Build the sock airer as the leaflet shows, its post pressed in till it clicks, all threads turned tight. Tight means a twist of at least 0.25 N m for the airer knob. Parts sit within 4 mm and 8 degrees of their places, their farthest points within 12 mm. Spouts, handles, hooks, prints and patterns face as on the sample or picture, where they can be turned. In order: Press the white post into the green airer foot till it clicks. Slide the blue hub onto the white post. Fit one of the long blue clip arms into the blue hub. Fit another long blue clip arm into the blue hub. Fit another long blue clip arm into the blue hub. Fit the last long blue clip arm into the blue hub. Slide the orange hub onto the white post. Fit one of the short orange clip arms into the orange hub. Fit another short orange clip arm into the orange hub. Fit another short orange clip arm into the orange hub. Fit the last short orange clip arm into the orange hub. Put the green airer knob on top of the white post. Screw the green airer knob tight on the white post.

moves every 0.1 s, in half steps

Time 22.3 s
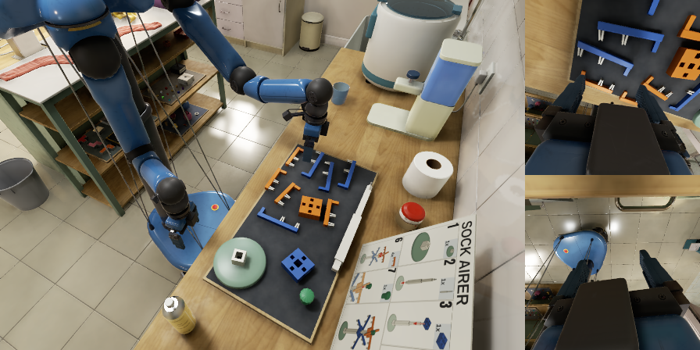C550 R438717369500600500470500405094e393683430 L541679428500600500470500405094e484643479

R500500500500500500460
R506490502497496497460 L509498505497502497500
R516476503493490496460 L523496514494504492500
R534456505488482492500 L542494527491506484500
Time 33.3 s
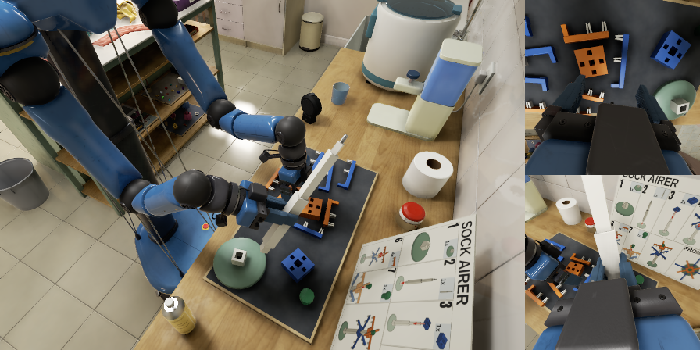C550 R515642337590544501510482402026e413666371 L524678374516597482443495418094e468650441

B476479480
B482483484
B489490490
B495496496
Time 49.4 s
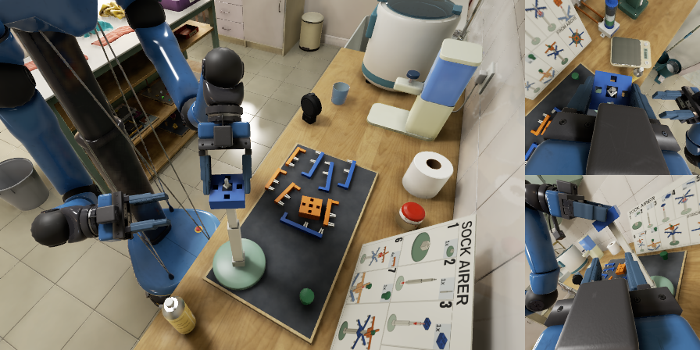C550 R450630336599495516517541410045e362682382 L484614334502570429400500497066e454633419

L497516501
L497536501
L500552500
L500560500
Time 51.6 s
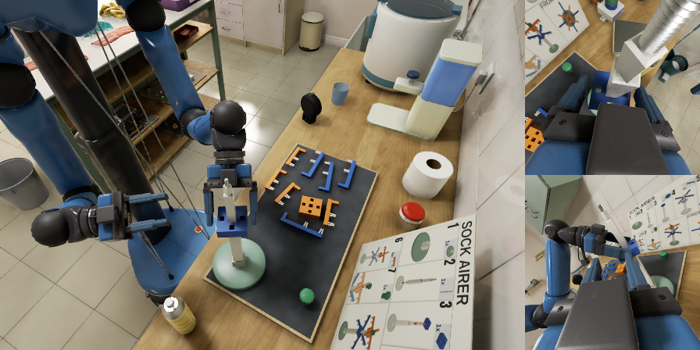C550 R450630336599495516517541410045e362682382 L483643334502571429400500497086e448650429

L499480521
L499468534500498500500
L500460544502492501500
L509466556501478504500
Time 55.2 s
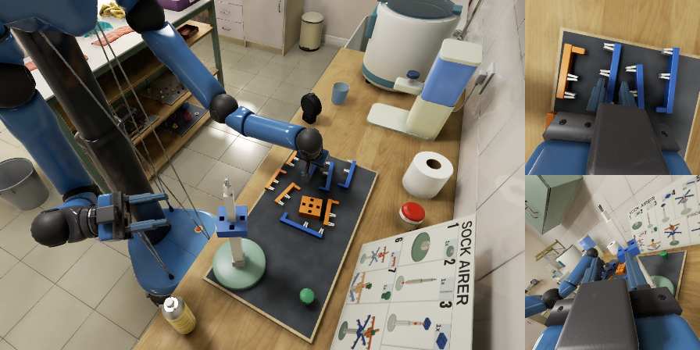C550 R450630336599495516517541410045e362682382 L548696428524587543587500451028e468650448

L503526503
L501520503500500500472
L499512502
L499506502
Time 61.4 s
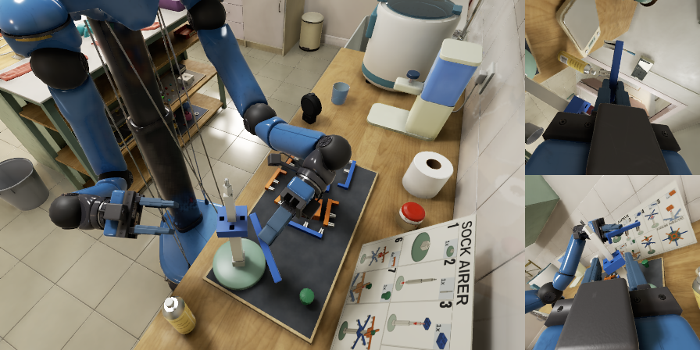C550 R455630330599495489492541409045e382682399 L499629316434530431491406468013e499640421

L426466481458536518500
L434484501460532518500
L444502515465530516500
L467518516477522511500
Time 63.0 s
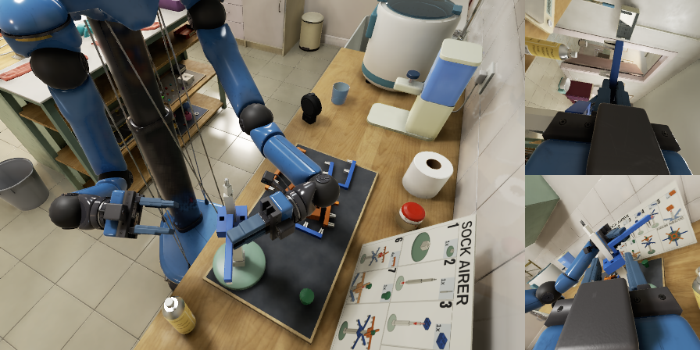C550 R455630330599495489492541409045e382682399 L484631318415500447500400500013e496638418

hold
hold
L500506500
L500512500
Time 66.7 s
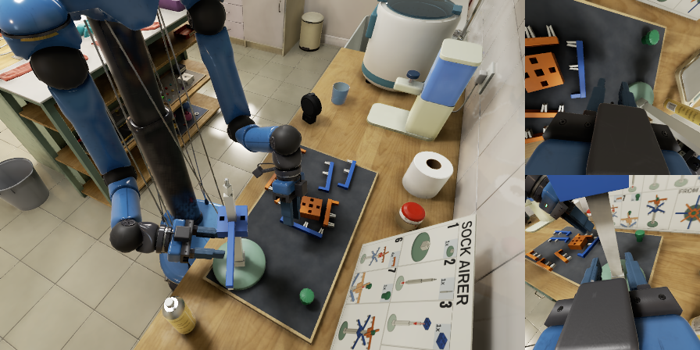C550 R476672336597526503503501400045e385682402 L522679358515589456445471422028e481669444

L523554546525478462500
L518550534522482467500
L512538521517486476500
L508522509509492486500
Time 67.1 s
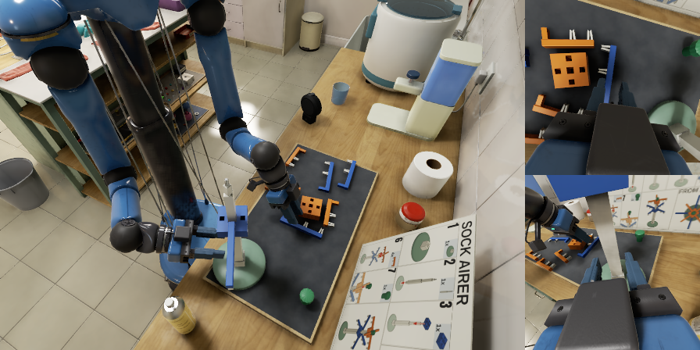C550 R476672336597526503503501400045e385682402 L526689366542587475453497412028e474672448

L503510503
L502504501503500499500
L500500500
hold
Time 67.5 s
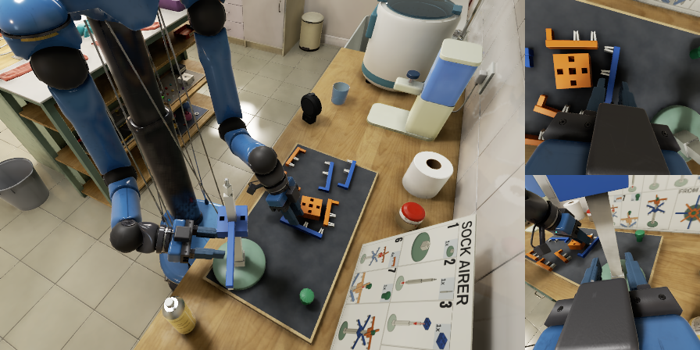C550 R476672336597526503503501400045e385682402 L526691366544587477454500411028e474672448

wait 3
R502500501
hold
hold
R500498500
hold
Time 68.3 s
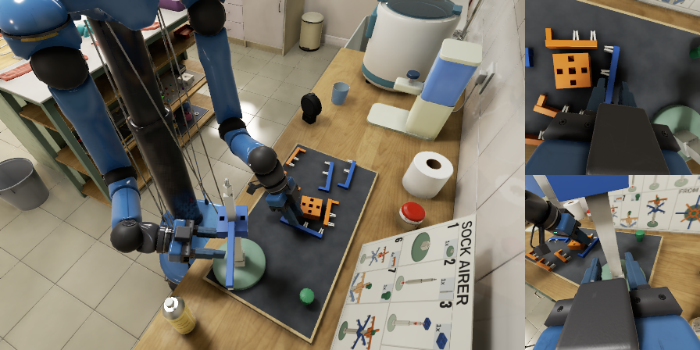C550 R476672336597526503503501400045e385682402 L526691366544587477454500411028e474672448

hold
R512502502 L502514501
R522506503497500501500 L504530499500498500500
R528508503 L504534499
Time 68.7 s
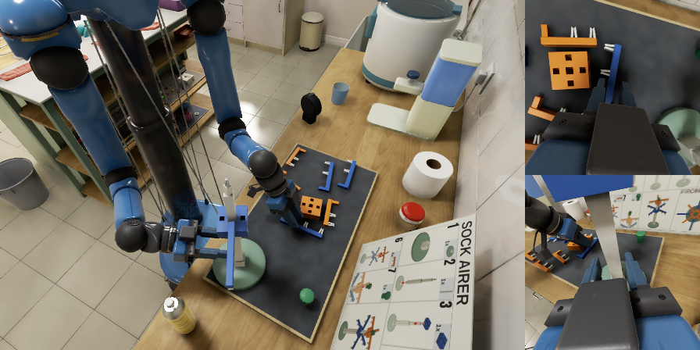C550 R479673337596526503503499400045e385682401 L527695366544587477455500411028e473673448

R529508501 L504530499
R527506501 L504526499
R523504501500500500469 L503520499498500499472
R515502501 L503512499
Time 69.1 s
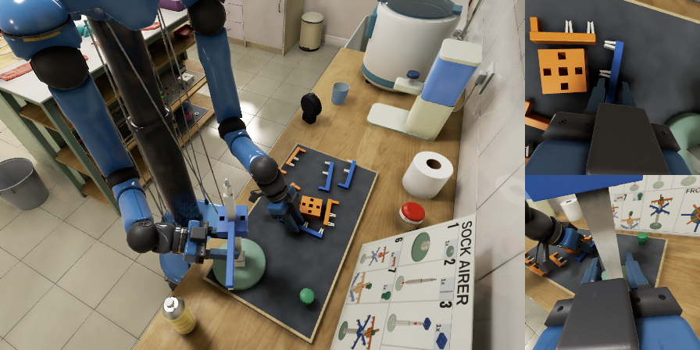C550 R485674337596526503503500400045e387681400 L528700366544587477455500411028e473674450

L500506500
hold
L500500500
hold
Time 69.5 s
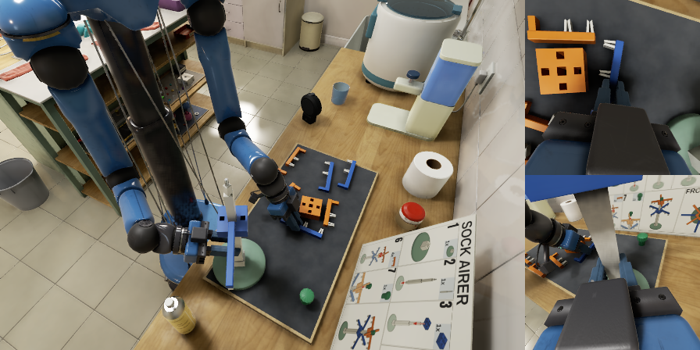C550 R485674336596526503503500400026e388681400 L528701366544587477455499411013e473674450

hold
hold
R502502501500506500500 L499482502
R502502501500512500500 L500462500
R502502501500524500500 L497446495492500504500
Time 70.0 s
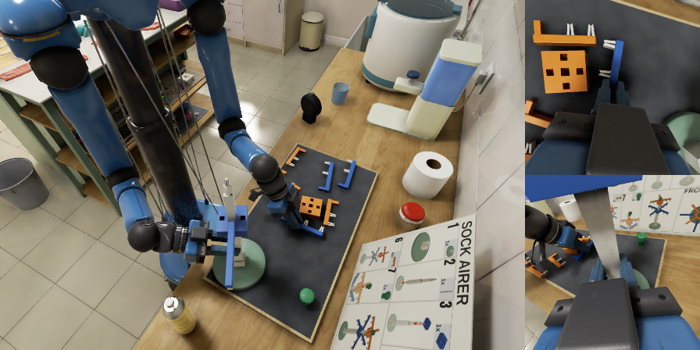C550 R485674337597526501501500400026e387682401 L528697366544586477455499411013e473673449

R503502499500534500500 L496436486482500509500
R501502498500536500500 L491422471469500517500
R499502496500538500500 L485408457457500521500
R499502496500538500500 L483400446452500524500
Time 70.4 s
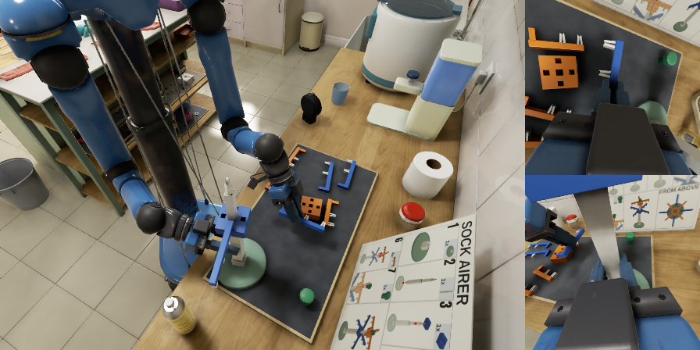C550 R486674336594526477476500403026e383683409 L525679360535583457456474414013e476671447

R497502497500538500500 L480400440451502526500
R497502497500536500500 L477398437450502523500
R497502497500532500500 L476398439450500523500
R497502497500524500500 L476396441449500525500
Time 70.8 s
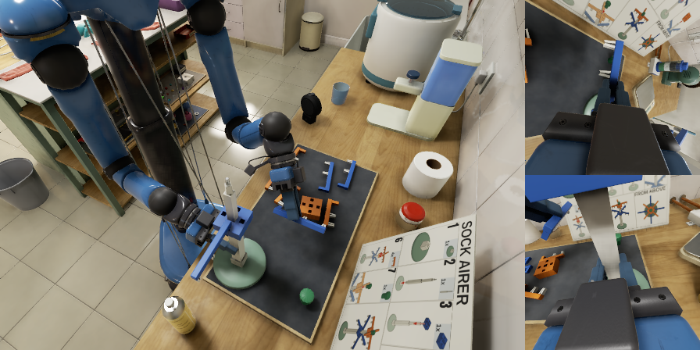C550 R485674336586526455454500411026e379683414 L520657346520567428465437431013e480668443

R499502497500516500500 L475398443451502526500
L472404444451502526500
R501502498500502500500 L469410449449500525500
R501502498500498500500 L458426456449500525500
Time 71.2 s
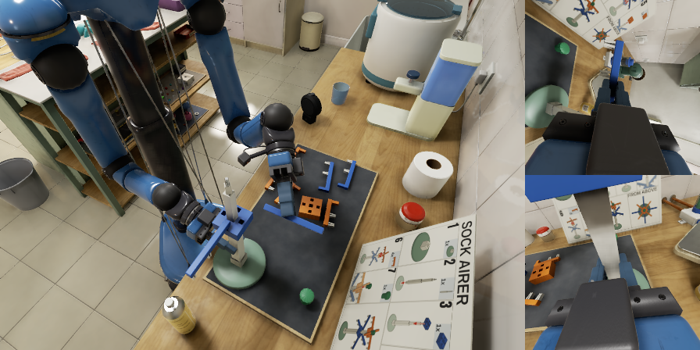C550 R485674336583526451450500414026e379683414 L514635334509538408480410461013e482666441

R501500498500496500519 L447446463452502524500
L444474473454502523500
L448498485461502521500
L466516495475502513500
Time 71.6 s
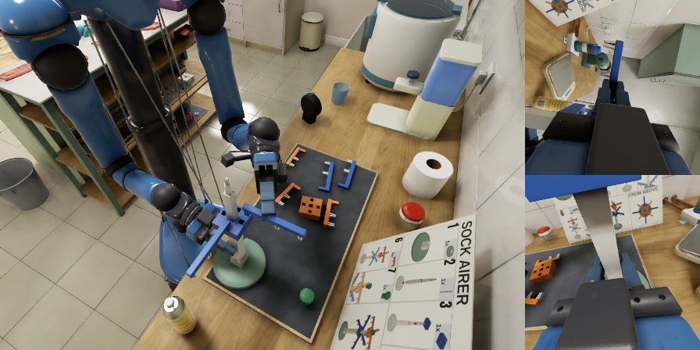C550 R485674336584526452451500413041e379683414 L502628328504506400497400494013e475671446

R500500500 L485522499487500506500
L496518501495500503500
L499510502
hold
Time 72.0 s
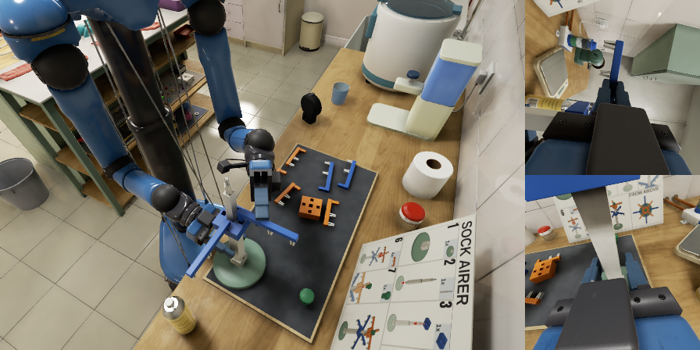C550 R485674336584526453451500413045e379683414 L500631328503500400500400500013e473673450

hold
hold
hold
hold
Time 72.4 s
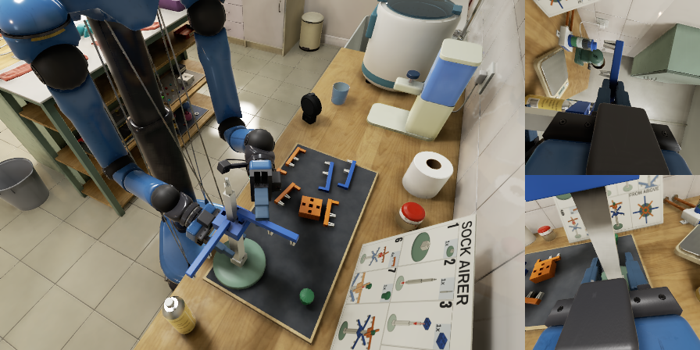C550 R485674336584526453451500413045e379683414 L500631328503501400500400499013e473673450

L498504499501502498500
L495510496503504497500
L497514497503504497500
L498518499
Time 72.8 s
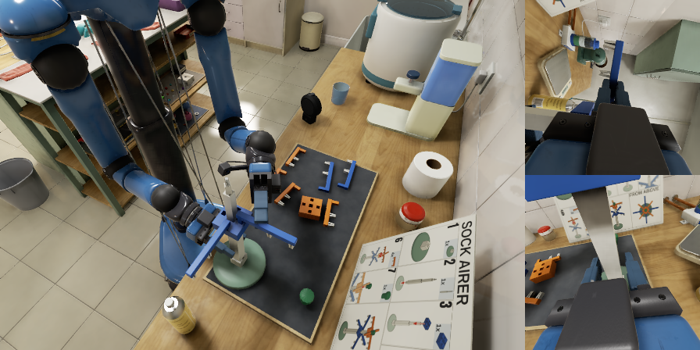C550 R485674336584526453451500413045e379683414 L500634327501502400498400498013e473673449

L499522502497500501500
L499526502
L499532502499500502500
L500532500
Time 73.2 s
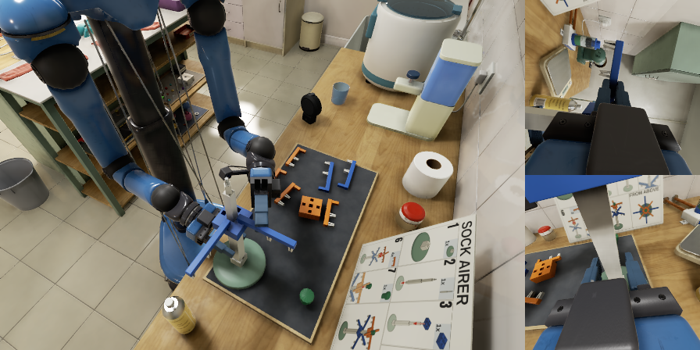C550 R485674336584526453451500413045e379683414 L500638328501500400500400500013e472675452

L500522500
L500512500501500498500
hold
hold
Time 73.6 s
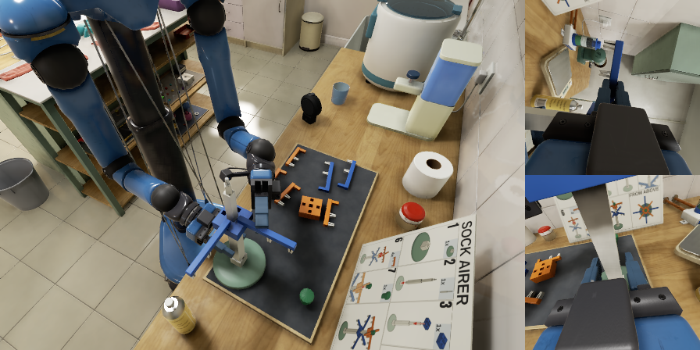C550 R485674336584526453451500413045e379683414 L500639328501499400501400501013e472675453

R492498504 L498504499
R482494509 L498500499501502498515
R472492514 L498498499
R466488518 L499498504501500498500
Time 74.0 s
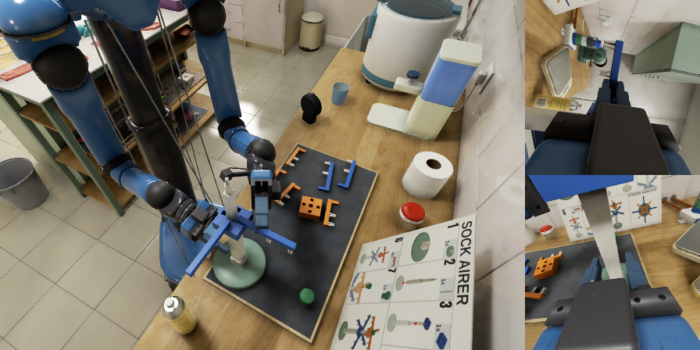C550 R480673338584526453451500413045e376683417 L500639328500500400500400500013e472675453

R471490518 L499498521
R481492513 L500500538
R491496508 L509502556502498507500
L523508569508498515500
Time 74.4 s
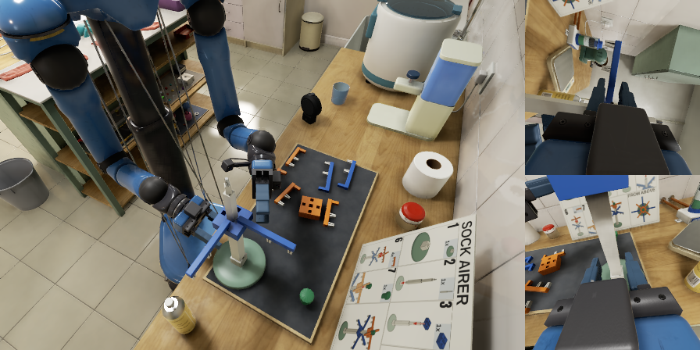C550 R477672341584526453451500413045e373683420 L501639337502502400504400499028e471677458

R500500500 L543520580513496525500
L559530588518494535500
L567538590520492541500
L569544589519492542500
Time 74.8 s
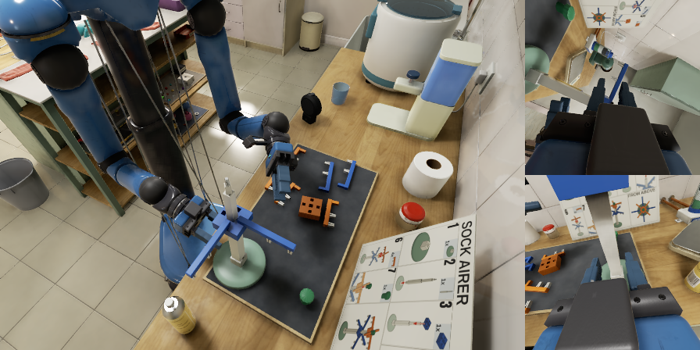C550 R477672340584526453451500413045e373683420 L514647357504516401531406486028e471680468

L570548587519492542500
L570550585521492543500
L571552583521492545500
L573552584521492545500
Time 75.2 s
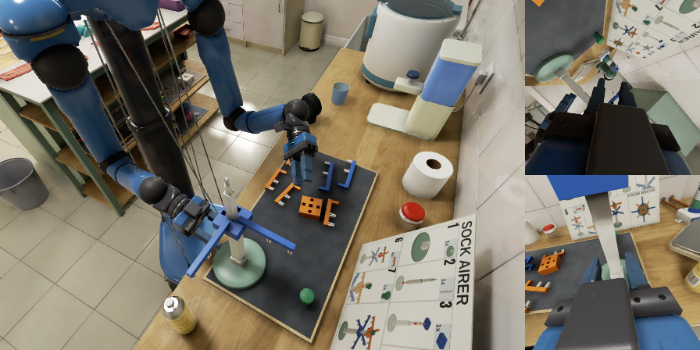C550 R477672340584526453451500413045e373683420 L530658376502532405561424476028e474680473

L571552583521492543500
L569552583521492543500
L569554584521492545500
L569556584523492546500
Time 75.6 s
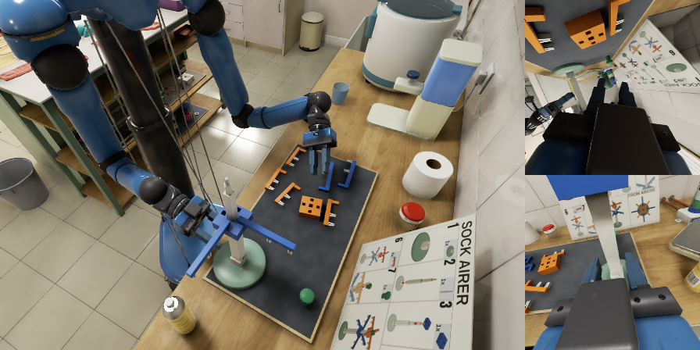C550 R477672340584526453451500413045e373683420 L545670395494546411584454470028e482679476

L565562581523492546500
L560566573522492548500
L545566555521492543500
L530562537519494536500
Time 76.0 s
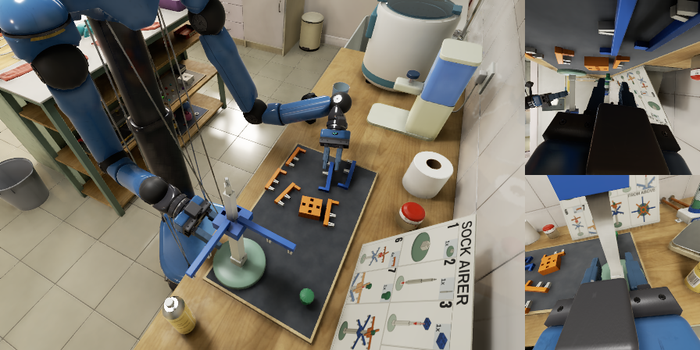C550 R477672340584526453451500413045e373683420 L557684409481555419595490471028e494675477

L515546518513496523500
L505528504506496513500
hold
L498502499502500501500
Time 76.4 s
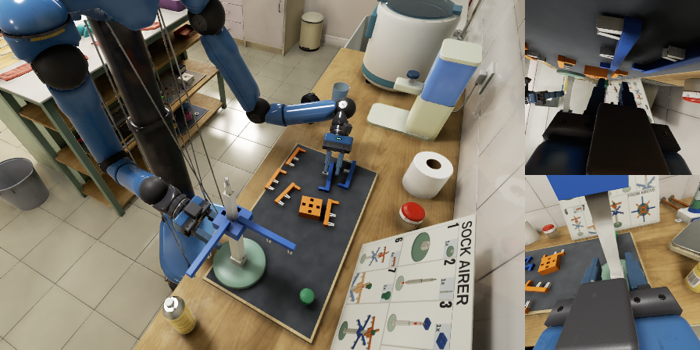C550 R477672340584526453451500413045e373683420 L558690410477557421596500472028e496674477

hold
hold
L499514496
L499528491
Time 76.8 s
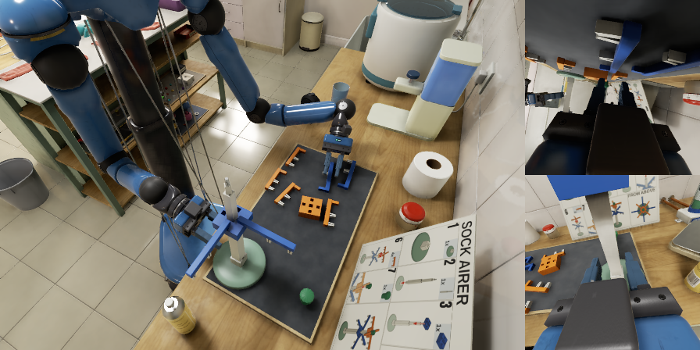C550 R477672340584526453451500413045e373683420 L558692410477557421596500472028e496674477

L497530490
L496528492
L498526493
L498520493500500500472
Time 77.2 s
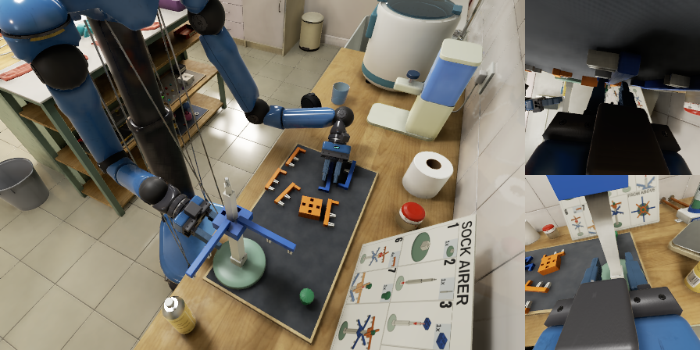C550 R477672340584526453451500413045e373683420 L558698408477557421596500472028e495674476

L499512496
hold
L500500500
hold
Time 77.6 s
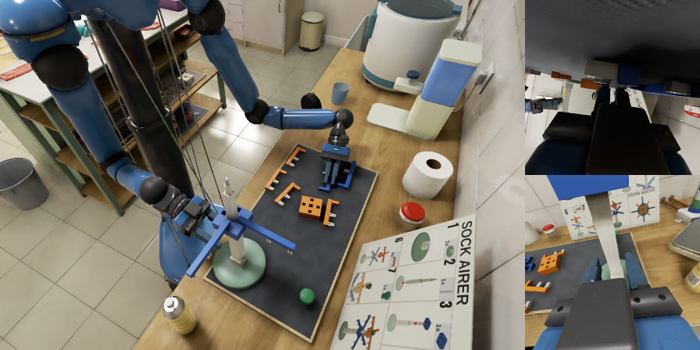C550 R477672340584526453451500413045e373683420 L558699407477557421596500472013e495674476

hold
L500480500
L498458499501500498500
L494440494497502490500
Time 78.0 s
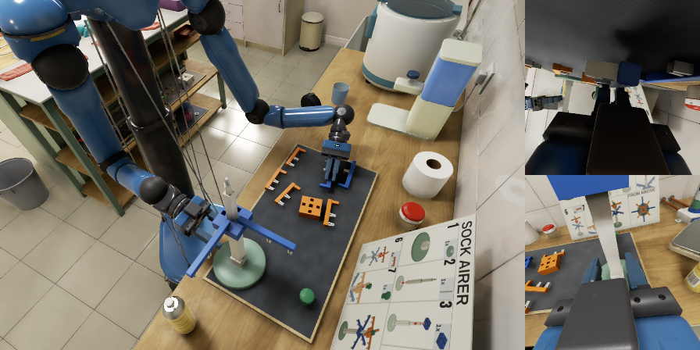C550 R477672340584526453451500413045e373683420 L558693407478558421596498472013e495674476

L484426484492504480500
L467416468487504470500
L450410454483504463500
L437414443482506460500
